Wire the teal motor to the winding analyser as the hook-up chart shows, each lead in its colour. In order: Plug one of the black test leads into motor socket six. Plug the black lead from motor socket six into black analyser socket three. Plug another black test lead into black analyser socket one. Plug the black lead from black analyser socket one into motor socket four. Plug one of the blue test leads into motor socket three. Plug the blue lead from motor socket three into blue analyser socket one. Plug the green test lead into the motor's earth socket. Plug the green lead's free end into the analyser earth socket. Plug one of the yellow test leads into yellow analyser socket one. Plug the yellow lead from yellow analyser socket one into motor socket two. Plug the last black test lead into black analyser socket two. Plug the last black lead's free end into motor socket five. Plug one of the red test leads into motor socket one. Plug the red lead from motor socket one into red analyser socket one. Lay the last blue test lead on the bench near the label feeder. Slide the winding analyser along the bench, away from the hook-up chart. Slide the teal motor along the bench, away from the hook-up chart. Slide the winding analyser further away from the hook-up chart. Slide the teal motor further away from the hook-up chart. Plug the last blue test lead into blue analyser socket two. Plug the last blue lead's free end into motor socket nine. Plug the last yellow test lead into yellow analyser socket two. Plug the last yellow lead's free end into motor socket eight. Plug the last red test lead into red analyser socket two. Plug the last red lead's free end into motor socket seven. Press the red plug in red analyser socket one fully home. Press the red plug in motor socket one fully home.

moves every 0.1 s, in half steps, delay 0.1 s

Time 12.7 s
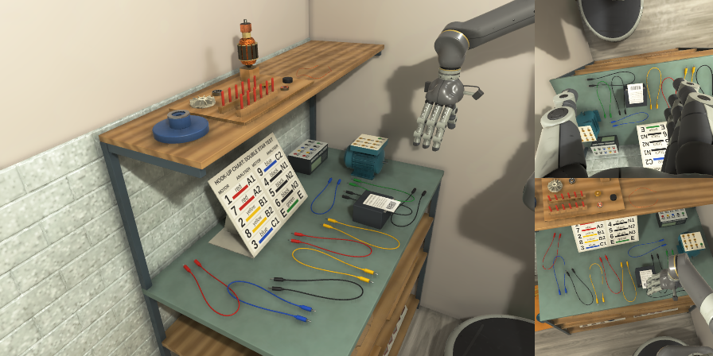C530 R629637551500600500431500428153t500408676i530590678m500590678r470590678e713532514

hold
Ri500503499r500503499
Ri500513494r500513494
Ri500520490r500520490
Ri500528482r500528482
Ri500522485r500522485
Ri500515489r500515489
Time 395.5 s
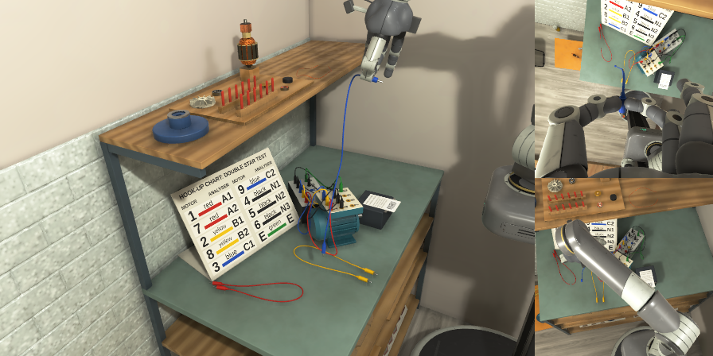C530 R556571490477597510542500591003t500484658i530595676m500511661r470595676e667532495

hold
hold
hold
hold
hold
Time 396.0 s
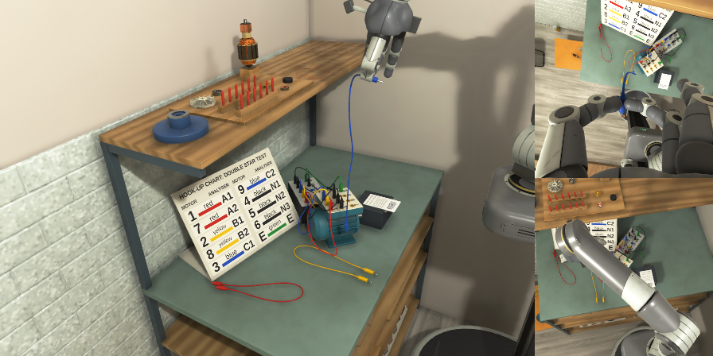C530 R556571490477597510542500591003t500484658i530595676m500511661r470595676e667532495

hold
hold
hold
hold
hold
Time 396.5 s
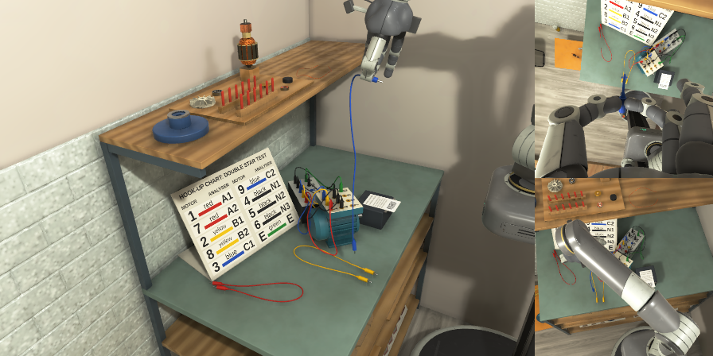C530 R556571490477597510542500591003t500484658i530595676m500511661r470595676e667532495

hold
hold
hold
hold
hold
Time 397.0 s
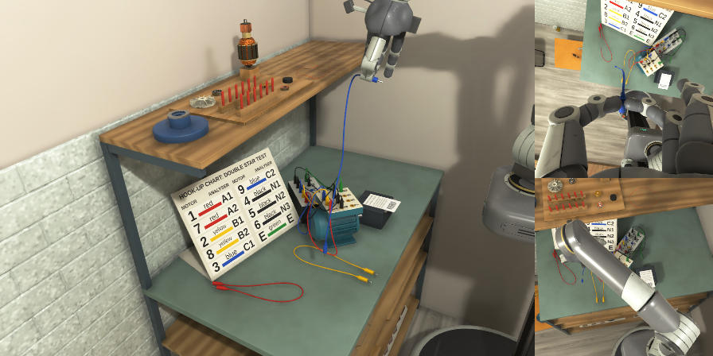C530 R556571490477597510542500591003t500484658i530595676m500511661r470595676e667532495

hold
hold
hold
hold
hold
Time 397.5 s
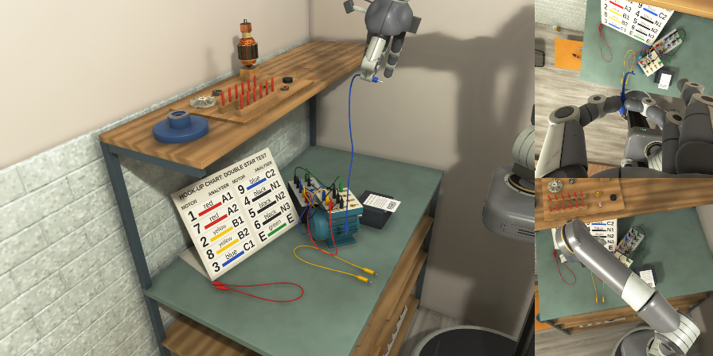C530 R556571490477597510542500591003t500484658i530595676m500511661r470595676e667532495

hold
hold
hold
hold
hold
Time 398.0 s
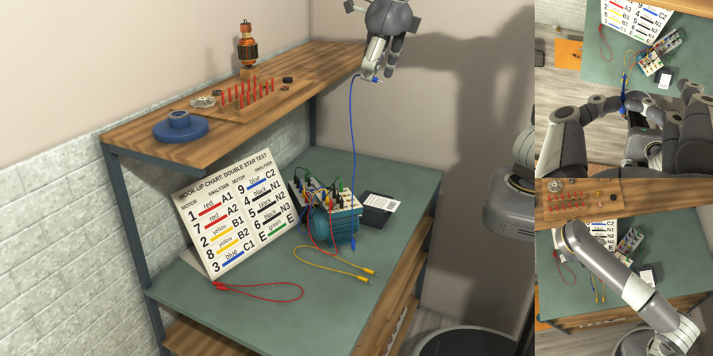C530 R556571490477597510542500591003t500484658i530595676m500511661r470595676e667532495

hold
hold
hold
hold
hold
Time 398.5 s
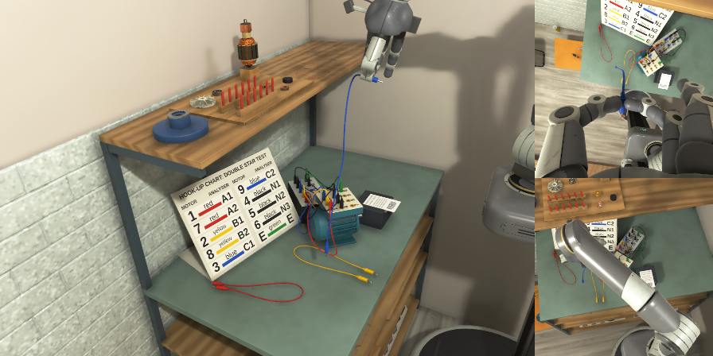C530 R556571490477597510542500591003t500484658i530595676m500511661r470595676e667532495

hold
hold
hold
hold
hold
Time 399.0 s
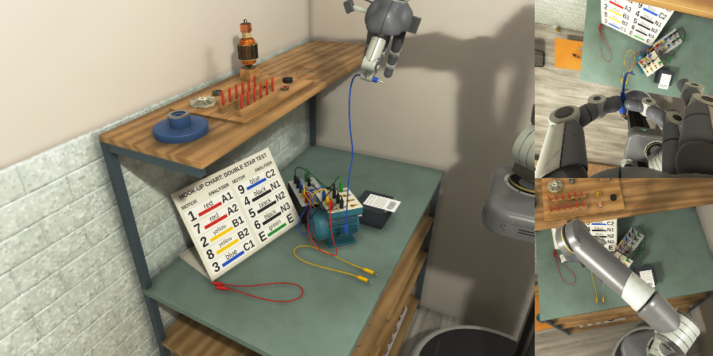C530 R556571490477597510542500591003t500484658i530595676m500511661r470595676e667532495

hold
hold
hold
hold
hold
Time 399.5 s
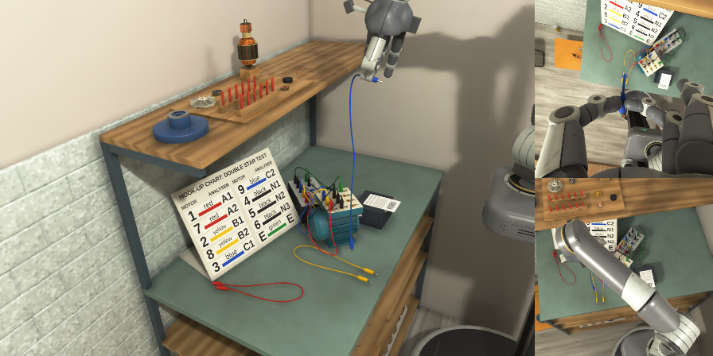C530 R556571490477597510542500591003t500484658i530595676m500511661r470595676e667532495

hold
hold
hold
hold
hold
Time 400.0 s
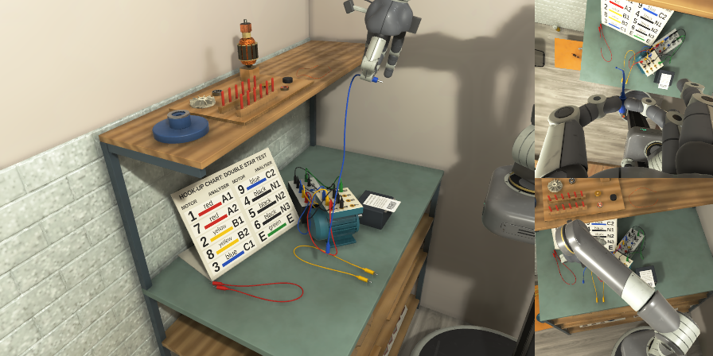C530 R556571490477597510542500591003t500484658i530595676m500511661r470595676e667532495

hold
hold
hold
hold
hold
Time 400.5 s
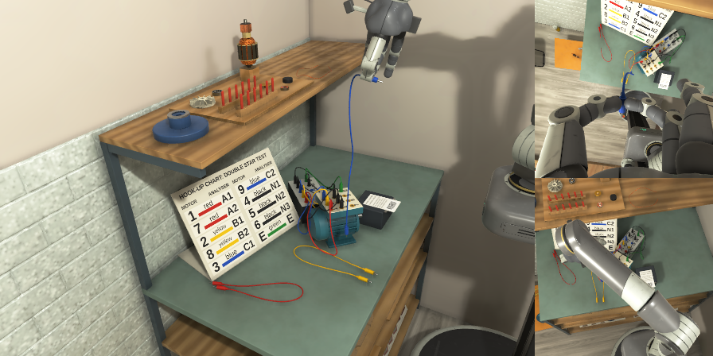C530 R556571490477597510542500591003t500484658i530595676m500511661r470595676e667532495

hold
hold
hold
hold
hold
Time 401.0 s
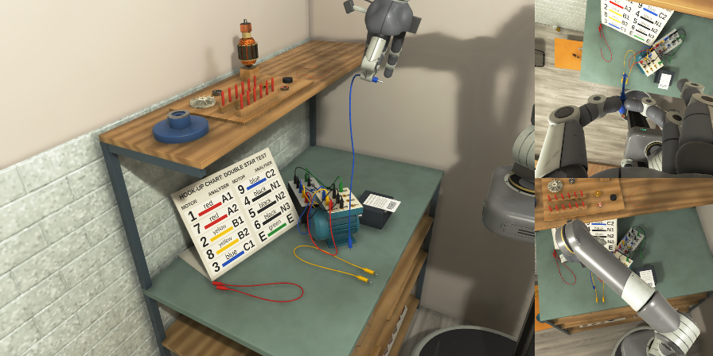C530 R556571490477597510542500591003t500484658i530595676m500511661r470595676e667532495

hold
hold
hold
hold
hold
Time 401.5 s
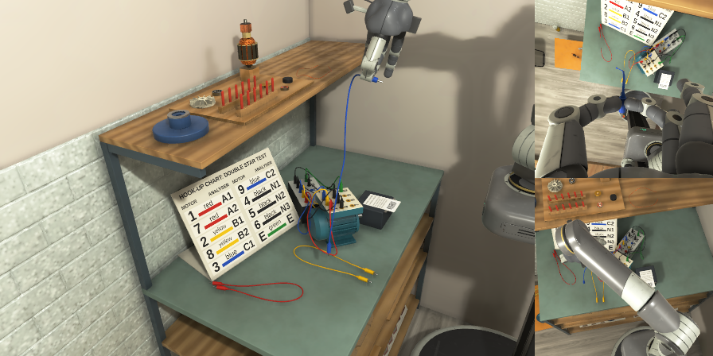C530 R556571490477597510542500591003t500484658i530595676m500511661r470595676e667532495

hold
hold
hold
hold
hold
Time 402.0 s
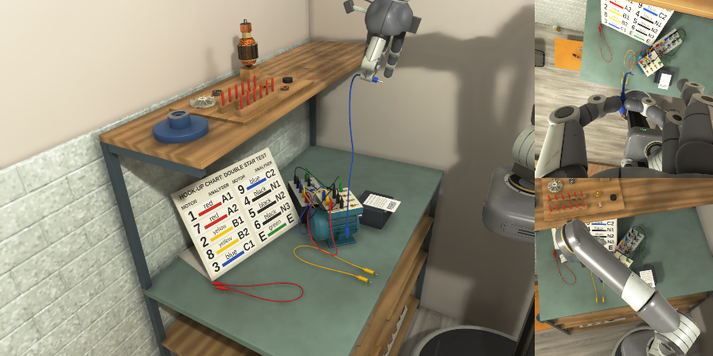C530 R556571490477597510542500591003t500484658i530595676m500511661r470595676e667532495

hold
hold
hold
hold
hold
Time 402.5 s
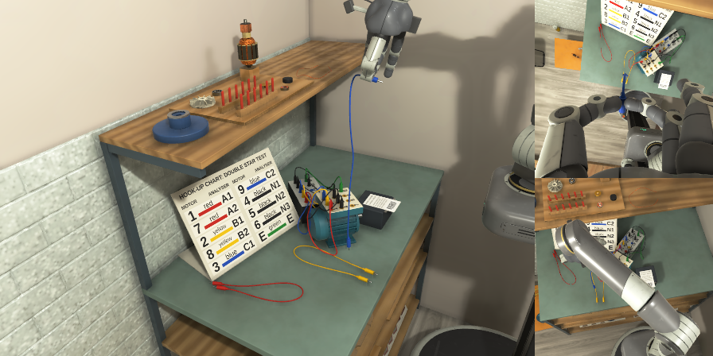C530 R556571490477597510542500591003t500484658i530595676m500511661r470595676e667532495

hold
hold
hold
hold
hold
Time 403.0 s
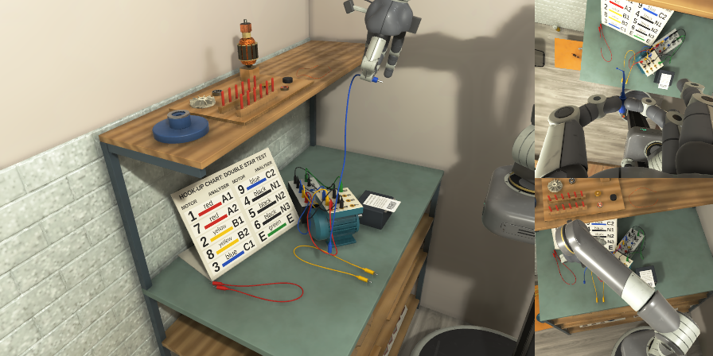C530 R556571490477597510542500591003t500484658i530595676m500511661r470595676e667532495

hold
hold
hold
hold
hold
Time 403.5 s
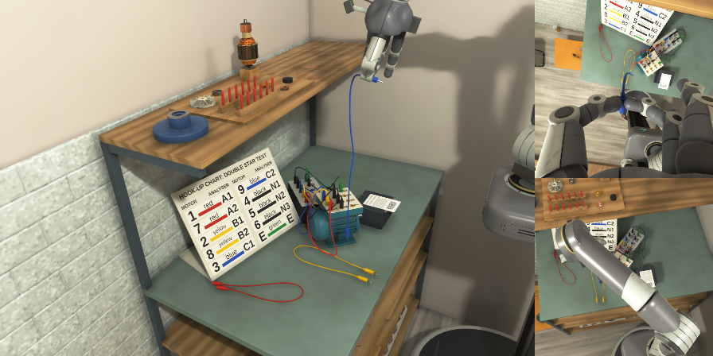C530 R556571490477597510542500591003t500484658i530595676m500511661r470595676e667532495

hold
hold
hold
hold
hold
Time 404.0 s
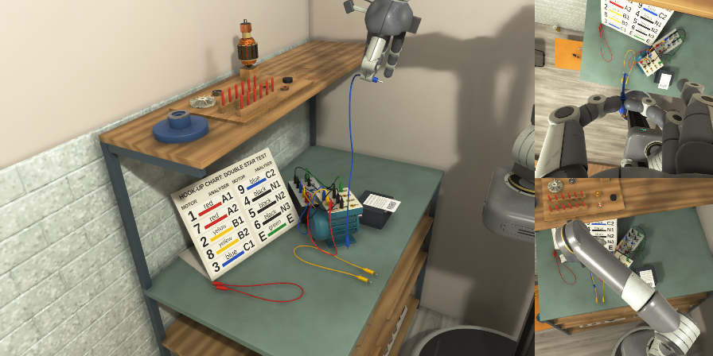C530 R556571490477597510542500591003t500484658i530595676m500511661r470595676e667532495

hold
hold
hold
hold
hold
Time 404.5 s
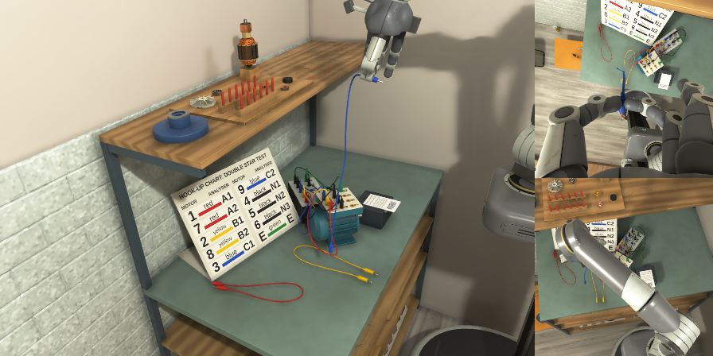C530 R556571490477597510542500591003t500484658i530595676m500511661r470595676e667532495

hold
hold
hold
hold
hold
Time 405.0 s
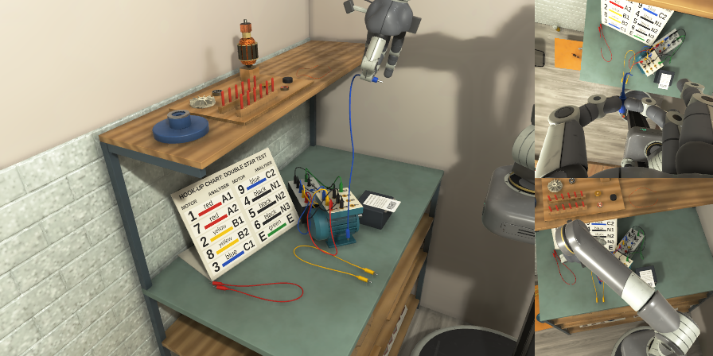C530 R556571490477597510542500591003t500484658i530595676m500511661r470595676e667532495

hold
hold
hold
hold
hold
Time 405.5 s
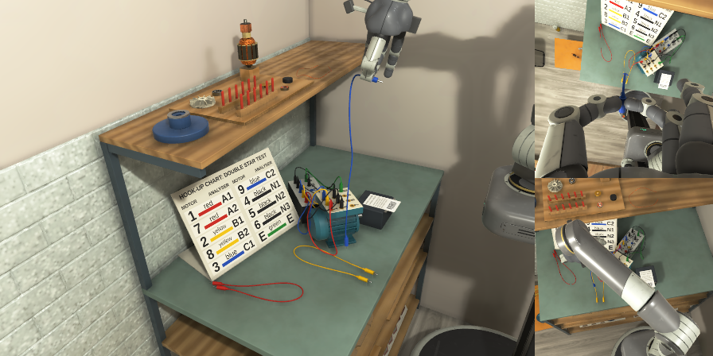C530 R556571490477597510542500591003t500484658i530595676m500511661r470595676e667532495

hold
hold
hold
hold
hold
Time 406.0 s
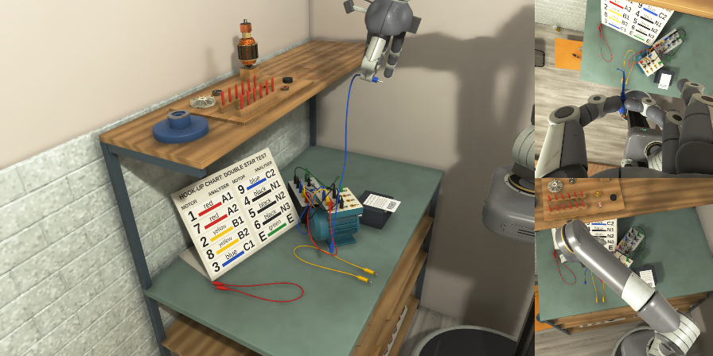C530 R556571490477597510542500591003t500484658i530595676m500511661r470595676e667532495

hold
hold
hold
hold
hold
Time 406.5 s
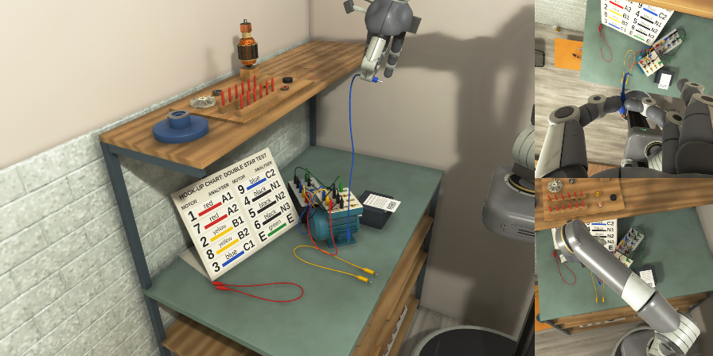C530 R556571490477597510542500591003t500484658i530595676m500511661r470595676e667532495

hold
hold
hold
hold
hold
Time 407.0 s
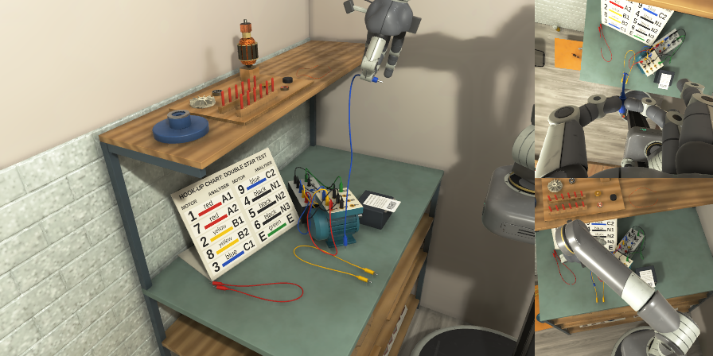C530 R556571490477597510542500591003t500484658i530595676m500511661r470595676e667532495

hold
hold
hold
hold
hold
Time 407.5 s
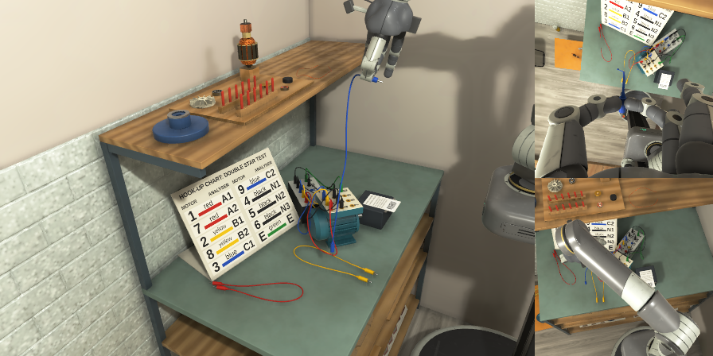C530 R556571490477597510542500591003t500484658i530595676m500511661r470595676e667532495

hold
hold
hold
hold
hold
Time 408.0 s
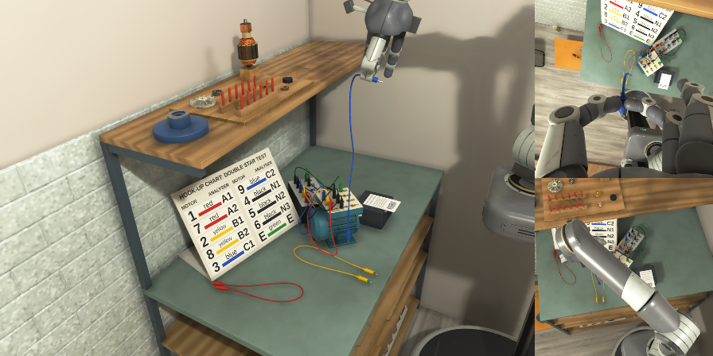C530 R556571490477597510542500591003t500484658i530595676m500511661r470595676e667532495

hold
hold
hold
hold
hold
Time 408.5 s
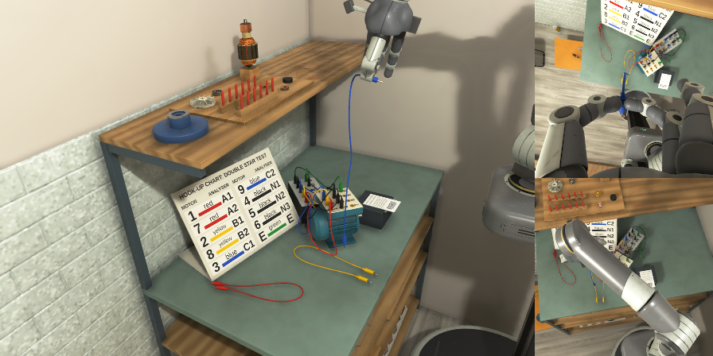C530 R556571490477597510542500591003t500484658i530595676m500511661r470595676e667532495

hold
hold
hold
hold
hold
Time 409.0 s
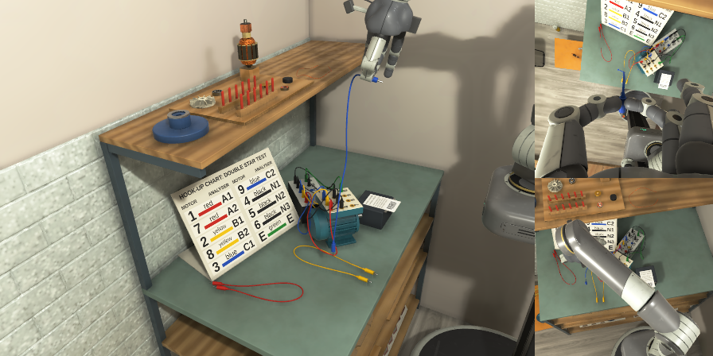C530 R556571490477597510542500591003t500484658i530595676m500511661r470595676e667532495

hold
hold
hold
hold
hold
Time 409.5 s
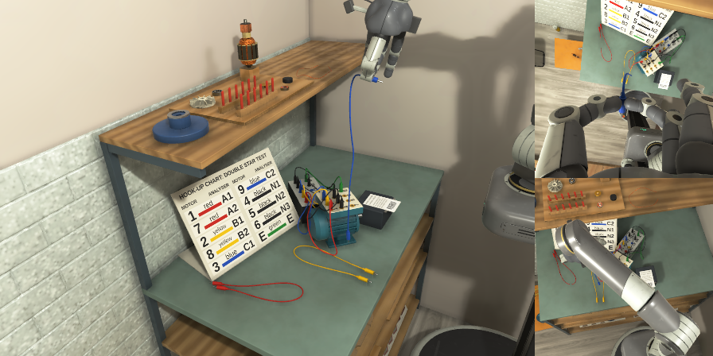C530 R556571490477597510542500591003t500484658i530595676m500511661r470595676e667532495

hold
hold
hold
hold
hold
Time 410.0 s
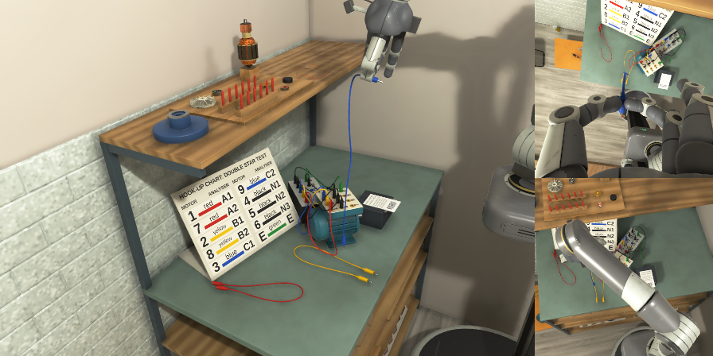C530 R556571490477597510542500591003t500484658i530595676m500511661r470595676e667532495

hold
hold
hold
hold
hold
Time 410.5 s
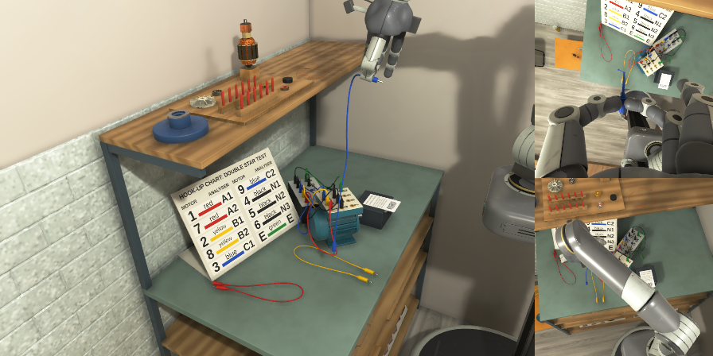C530 R556571490477597510542500591003t500484658i530595676m500511661r470595676e667532495

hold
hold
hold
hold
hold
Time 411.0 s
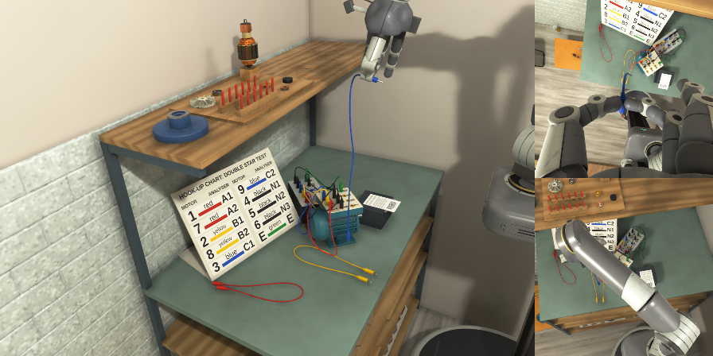C530 R556571490477597510542500591003t500484658i530595676m500511661r470595676e667532495

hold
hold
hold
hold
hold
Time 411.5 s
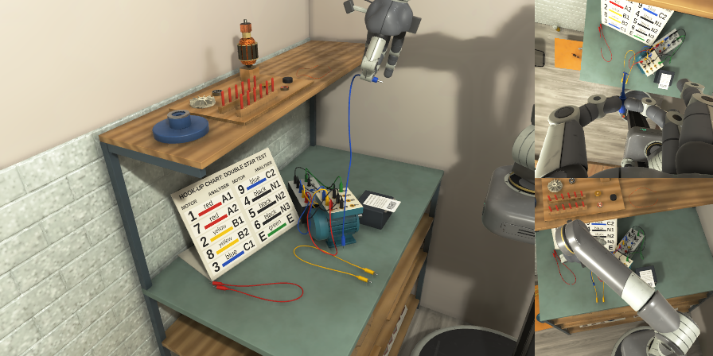C530 R556571490477597510542500591003t500484658i530595676m500511661r470595676e667532495

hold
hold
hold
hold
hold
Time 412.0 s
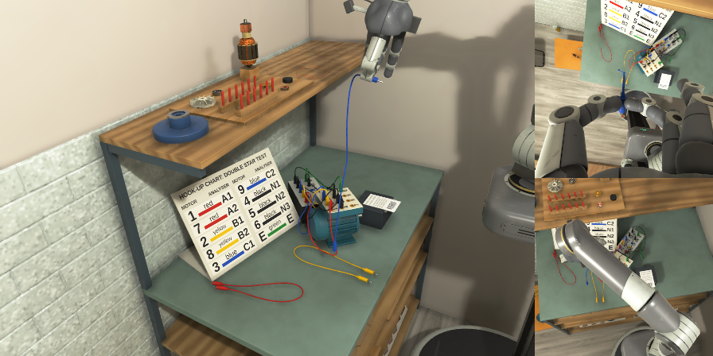C530 R556571490477597510542500591003t500484658i530595676m500511661r470595676e667532495

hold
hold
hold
R510498507500502500500
R521496516499506499500
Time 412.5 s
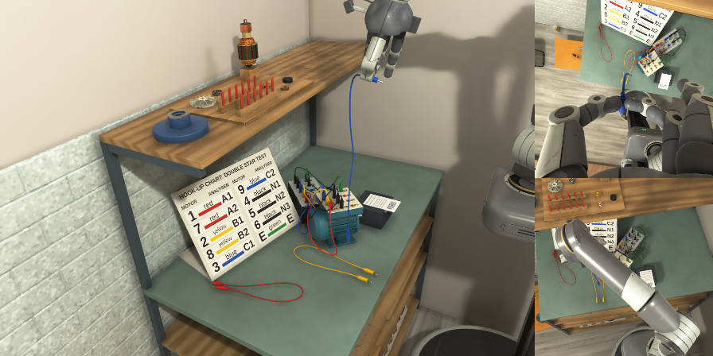C530 R556571490477597510542500591003t500484658i530595676m500511661r470595676e667532495

R530494527497510494500
R535494533497512494500
R541494539496514493500
R549494545495516491500
R553492552495518491500
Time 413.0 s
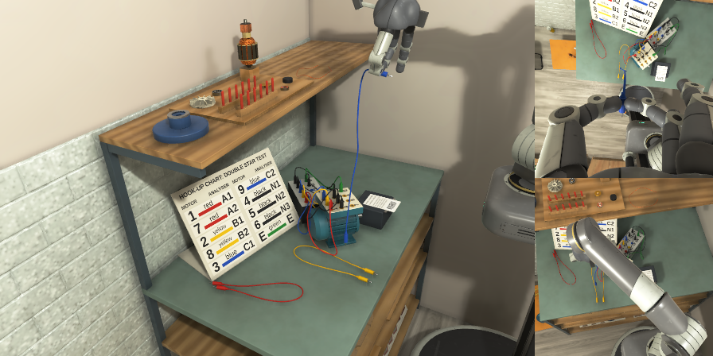C530 R566570498483598509552501586003t500484658i530595676m500511661r470595676e674532498

R555490560493518490500
R560490565492520488500
R562488571495522488500
R563486581498526491500
R561484588500528497500e532504514
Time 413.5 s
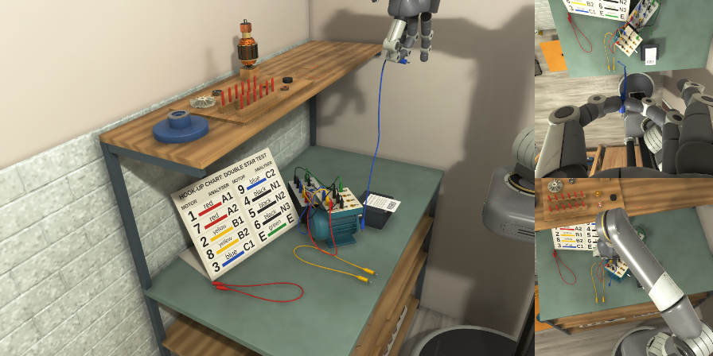C530 R581568514491599506566501575003t500484658i530595676m500511661r470595676e680532500

R560484592501528499500e529504514
R555484596503530500500
R548486600503530500500
R542490602504530499500
R537498602503530500500
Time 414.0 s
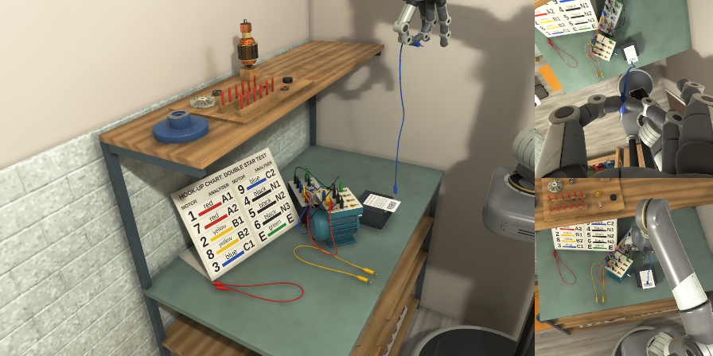C530 R598563543494599509585501552003t500484658i530595676m500511661r470595676e686533502

R531504602503530500500
R524508597504532499500
R516514591506536495500
R511520585506538495500
R507524578506538495500
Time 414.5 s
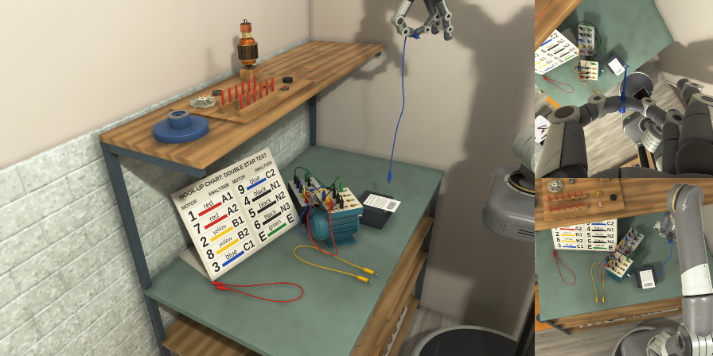C530 R605565570499599512597498522003t500484658i530595676m500511661r470595676e675532502

R507524572507534496500
R504522564506530497500
R502520555506526497500
R501518548504522496500
R500514538503518497500
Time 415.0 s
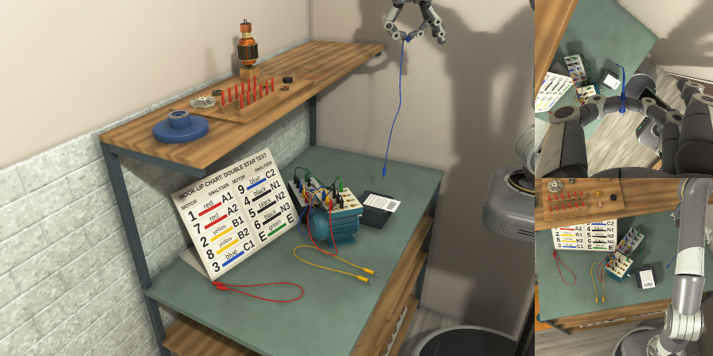C530 R607571587506599515600494495003t500484658i530595676m500511661r470595676e663533505

R500512527504514499500
R501506516
hold
hold
R499500499500500500500
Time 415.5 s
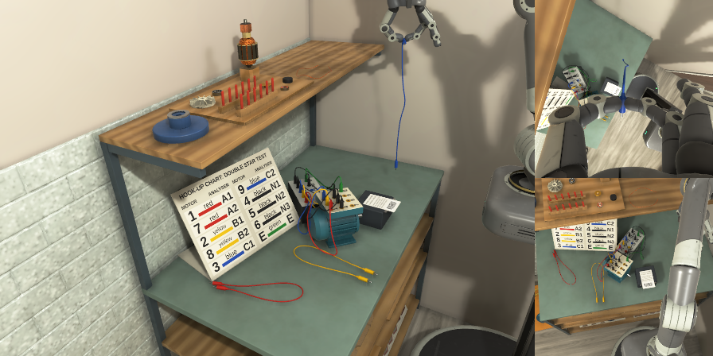C530 R607574593509598516599493484003t500484658i530595676m500511661r470595676e657534507

hold
hold
hold
hold
hold
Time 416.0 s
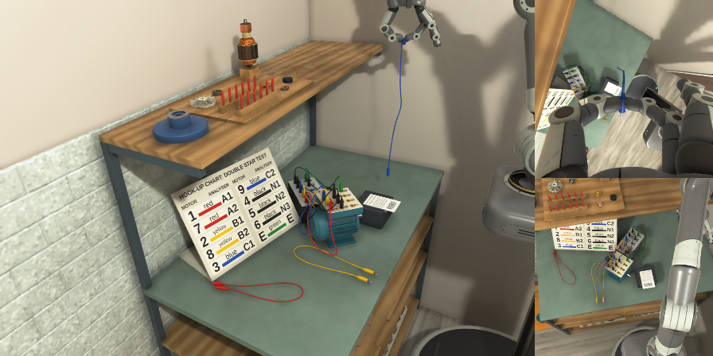C530 R607574593509598516599493484003t500484658i530595676m500511661r470595676e657534507

hold
Rt500516490i500499501m500473480r500499500
hold
hold
hold
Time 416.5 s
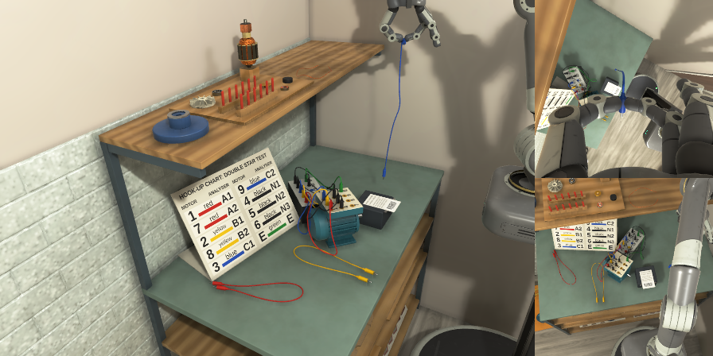C530 R607574593509598516599493484003t500484658i530595676m500511661r470594676e657534507

hold
hold
hold
hold
hold
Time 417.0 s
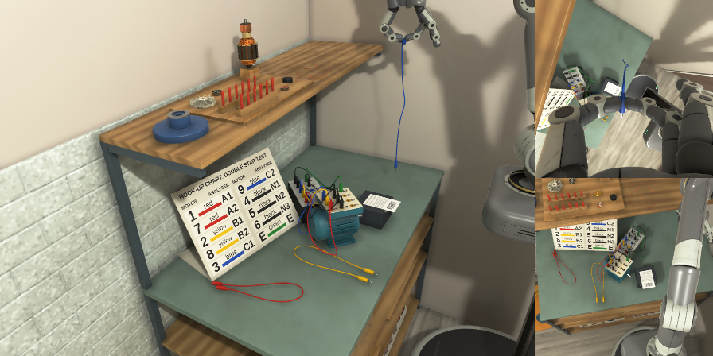C530 R607574593509598516599493484003t500484658i530595677m500511661r470594676e657534507

hold
hold
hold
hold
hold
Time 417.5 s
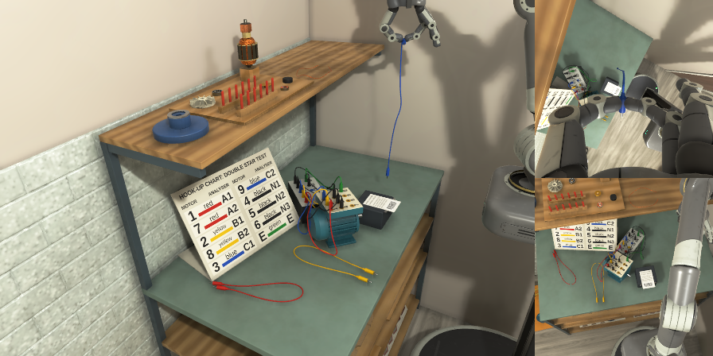C530 R607574593509598516599493484003t500484658i530595677m500511661r470594676e657534507

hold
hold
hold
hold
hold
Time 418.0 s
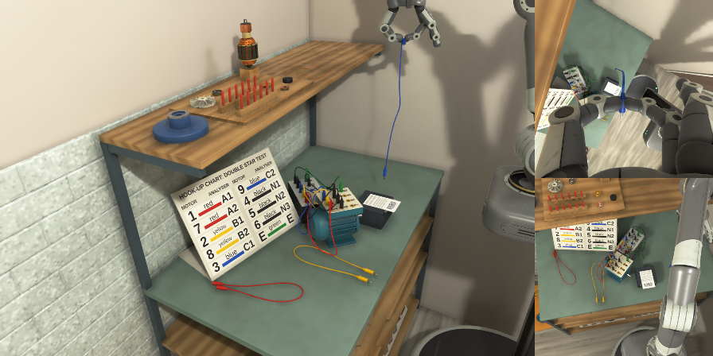C530 R607574593509598516599493484003t500484658i530595677m500511661r470594676e657534507

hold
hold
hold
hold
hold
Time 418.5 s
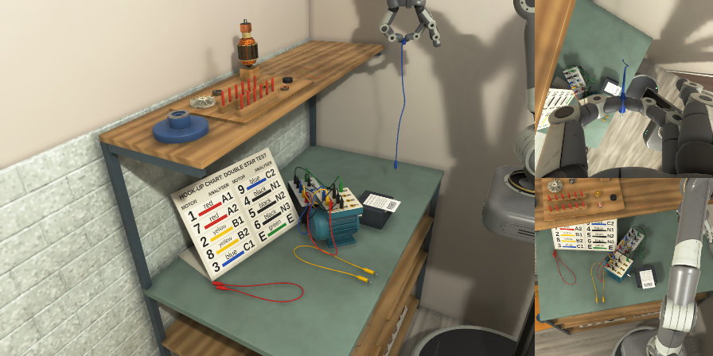C530 R607574593509598516599493484003t500484658i530595677m500511661r470594676e657534507

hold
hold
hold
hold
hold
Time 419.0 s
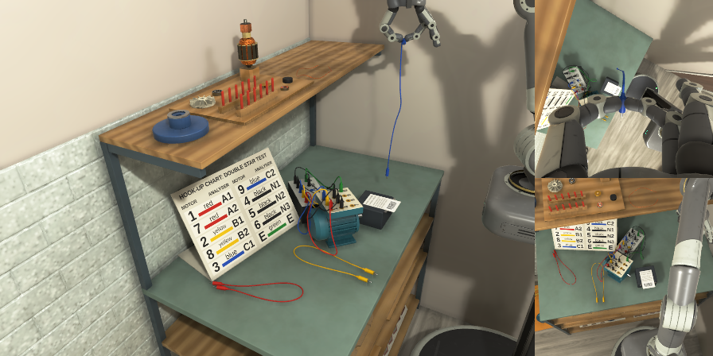C530 R607574593509598516599493484003t500484658i530595677m500511661r470594676e657534507

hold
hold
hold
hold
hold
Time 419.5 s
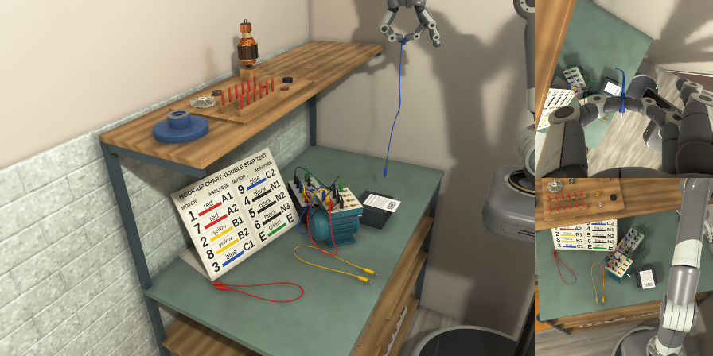C530 R607574593509598516599493484003t500484658i530595677m500511661r470594676e657534507

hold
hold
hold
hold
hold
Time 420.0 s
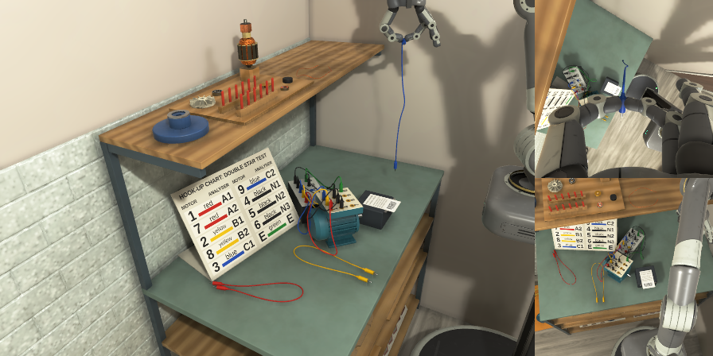C530 R607574593509598516599493484003t500484658i530595677m500511661r470594676e657534507

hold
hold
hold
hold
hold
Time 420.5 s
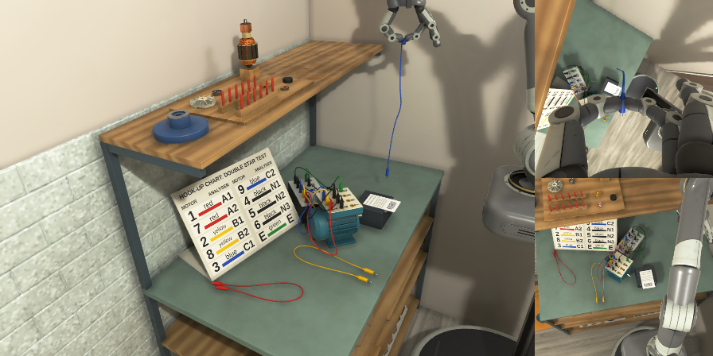C530 R607574593509598516599493484003t500484658i530595677m500511661r470594676e657534507

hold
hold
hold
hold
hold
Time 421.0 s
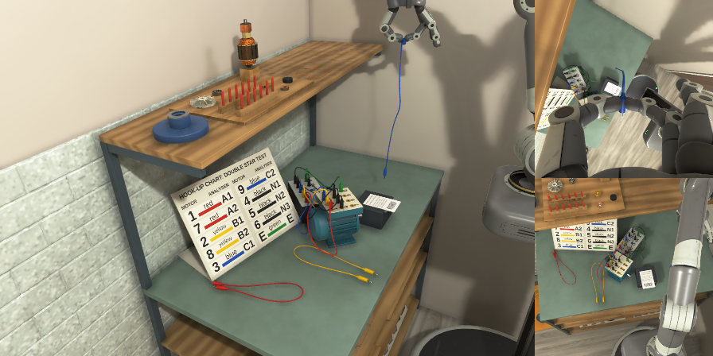C530 R607574593509598516599493484003t500484658i530595677m500511661r470594676e657534507

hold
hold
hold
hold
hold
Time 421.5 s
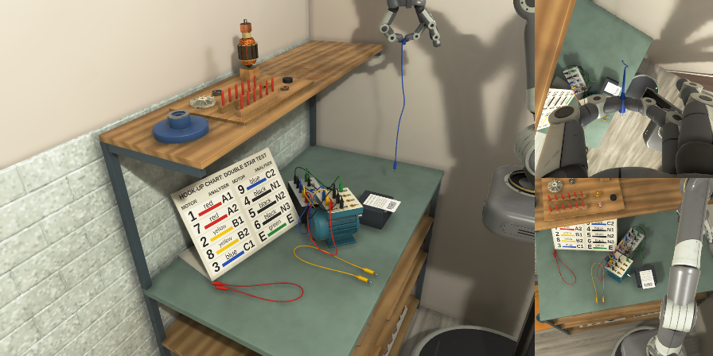C530 R607574593509598516599493484003t500484658i530595677m500511661r470594676e657534507

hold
R503516503
R504534504
R504544504
R501546501
